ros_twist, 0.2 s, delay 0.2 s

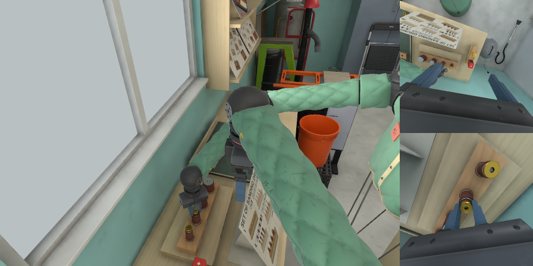R 834 133 144, 0 0 -100, 76 65 0, 27. L 619 319 583, 0 0 -100, 0 100 0, 110. Base. Camera 581 770 1058, 25 -77 -59, -96 -26 -6

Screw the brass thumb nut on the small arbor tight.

right_twist: {linear: {x: -0.001, y: -0.001, z: 0.000}, angular: {x: 0.00, y: 0.03, z: -2.08}}
right_gripper: {position: 0.000}
left_twist: {linear: {x: 0.000, y: 0.000, z: 0.000}, angular: {x: 0.00, y: 0.00, z: 0.00}}
left_gripper: {position: 0.110}
cmd_vel: {linear: {x: 0.000, y: 0.000}, angular: {z: 0.00}}
